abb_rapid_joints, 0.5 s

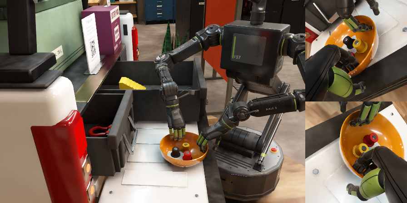R joints 61 34 -73 82 74 -66 -9, 510 -135 20, -21 -18 -96, 56 78 -27, 32, tips 15 24 124, 21 70 125, 4 70 125, -12 70 122, -27 72 109. L joints 71 30 -95 87 68 -36 9, 518 28 17, 2 -4 -100, -58 81 -4, 31, tips 15 -24 125, 21 -70 126, 4 -70 126, -12 -71 122, -28 -72 109. Torso joints 175. Camera 1388 430 721, -69 -56 -45, -62 78 -3
T_ROB_R: MoveAbsJ [61.4,34.4,-72.9,82.1,73.8,-66.2,-9.4], vmax, fine, tool0;
T_ROB_R: g_MoveTo 31.5;
T_ROB_R: Set_thumb [14.7,23.6,124.4];
T_ROB_R: Set_index [20.9,69.9,125.0];
T_ROB_R: Set_middle [4.1,70.3,125.0];
T_ROB_R: Set_ring [-12.4,70.5,121.8];
T_ROB_R: Set_little [-27.4,72.5,109.0];
T_ROB_L: MoveAbsJ [71.0,30.5,-95.3,87.4,68.4,-35.5,8.9], vmax, fine, tool0;
T_ROB_L: g_MoveTo 31.0;
T_ROB_L: Set_thumb [15.0,-23.9,124.6];
T_ROB_L: Set_index [21.2,-69.7,125.6];
T_ROB_L: Set_middle [3.8,-70.0,125.5];
T_ROB_L: Set_ring [-12.2,-70.9,121.6];
T_ROB_L: Set_little [-27.7,-71.8,108.6];
Set_torso [175.0];

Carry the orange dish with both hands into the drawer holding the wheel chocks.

T_ROB_R: MoveAbsJ [61.7,33.1,-72.2,78.1,77.4,-66.2,-20.7], vmax, fine, tool0;
T_ROB_R: g_MoveTo 30.8;
T_ROB_R: Set_thumb [14.9,23.5,124.4];
T_ROB_R: Set_index [20.9,69.3,124.7];
T_ROB_R: Set_middle [4.1,70.0,124.8];
T_ROB_R: Set_ring [-12.4,71.0,121.8];
T_ROB_R: Set_little [-27.2,72.1,109.7];
T_ROB_L: MoveAbsJ [72.6,27.9,-94.9,81.8,80.1,-38.6,-4.4], vmax, fine, tool0;
T_ROB_L: g_MoveTo 31.3;
T_ROB_L: Set_thumb [15.0,-24.2,124.6];
T_ROB_L: Set_index [21.2,-70.0,125.5];
T_ROB_L: Set_middle [3.7,-70.0,125.6];
T_ROB_L: Set_ring [-12.2,-70.8,121.6];
T_ROB_L: Set_little [-27.9,-71.5,109.4];
